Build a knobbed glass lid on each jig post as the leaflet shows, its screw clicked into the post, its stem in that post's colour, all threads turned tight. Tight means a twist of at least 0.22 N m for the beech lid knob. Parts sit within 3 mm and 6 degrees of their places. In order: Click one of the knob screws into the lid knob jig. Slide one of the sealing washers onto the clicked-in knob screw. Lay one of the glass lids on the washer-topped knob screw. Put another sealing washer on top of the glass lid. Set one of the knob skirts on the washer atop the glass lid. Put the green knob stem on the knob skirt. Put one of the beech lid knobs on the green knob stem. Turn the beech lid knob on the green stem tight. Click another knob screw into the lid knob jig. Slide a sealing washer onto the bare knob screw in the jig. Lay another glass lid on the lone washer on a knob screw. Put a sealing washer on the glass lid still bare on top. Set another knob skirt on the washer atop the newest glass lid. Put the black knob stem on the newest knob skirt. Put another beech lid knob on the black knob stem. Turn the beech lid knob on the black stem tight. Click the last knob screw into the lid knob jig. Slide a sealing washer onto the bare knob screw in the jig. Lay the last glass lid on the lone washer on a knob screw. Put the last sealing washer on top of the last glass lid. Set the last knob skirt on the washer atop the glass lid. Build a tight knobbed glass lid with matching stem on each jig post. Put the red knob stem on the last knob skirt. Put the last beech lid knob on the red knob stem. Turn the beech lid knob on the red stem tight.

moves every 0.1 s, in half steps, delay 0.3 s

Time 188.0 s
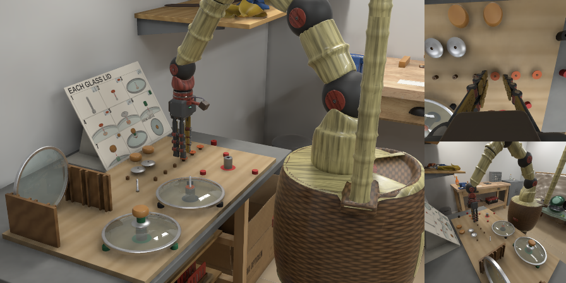C522 R478680683500600499546501589039e527528640

hold
R501498498
R501496496500500500480
hold
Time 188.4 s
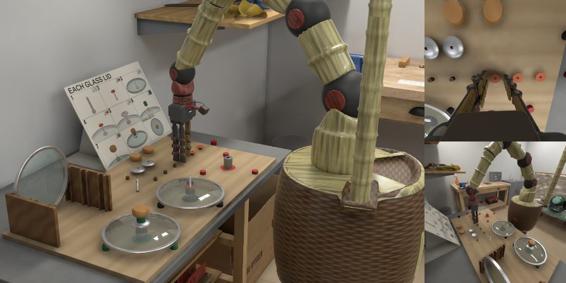C522 R478684683500600499546501589039e525531641

R501496498
hold
hold
hold
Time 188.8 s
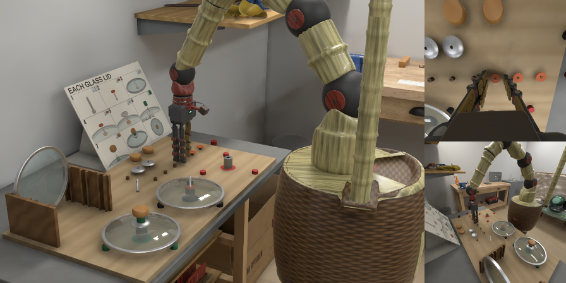C522 R478684683501600499546501589039e525531641

hold
hold
hold
R501496498502500501494
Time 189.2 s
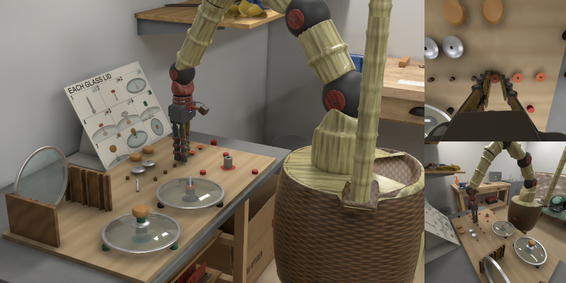C522 R477684683501600499546501589024e525531641

hold
hold
hold
hold
R502480494
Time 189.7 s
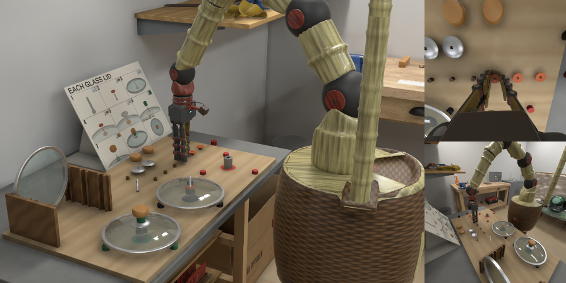C522 R477684683500600499546500589023e525531641

R503462486
R506448462
R510446433
R512448411
R513452400
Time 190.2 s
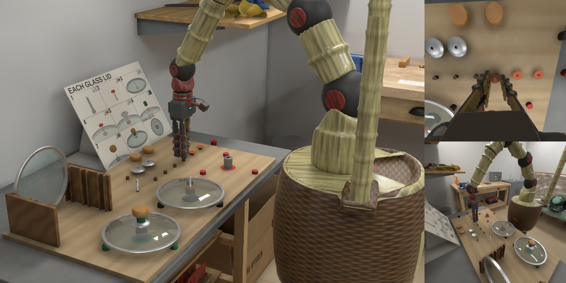C522 R478678680500600499546500589023e528526637

R514460394
R513464392
R513470390
R515472390
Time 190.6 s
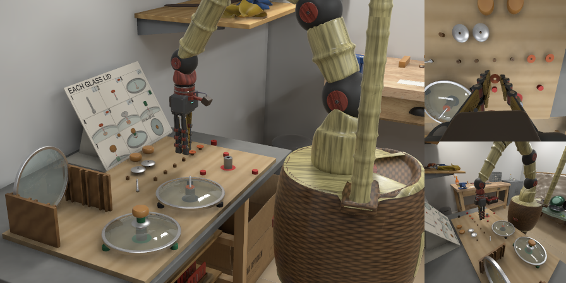C522 R480668661500600501546500589023e533515623

R516476389
R515480390
R513488396
R511496406
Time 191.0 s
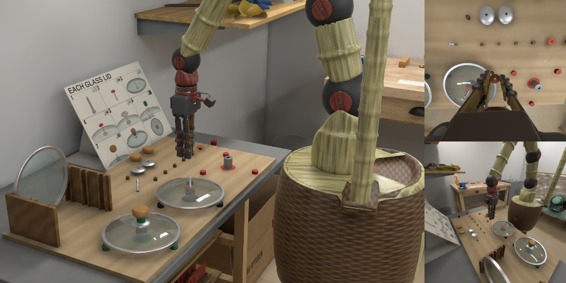C522 R483663638500600501546499589023e538508610

R511510425
R509520448e477506487
R506524472e470512500
R503522493e474514507
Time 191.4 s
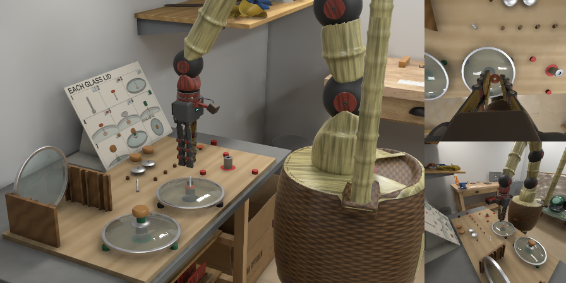C522 R485662618500600501546499589023e540505600

R502514501e483512506
Re492506504
R504496500500502500500
hold
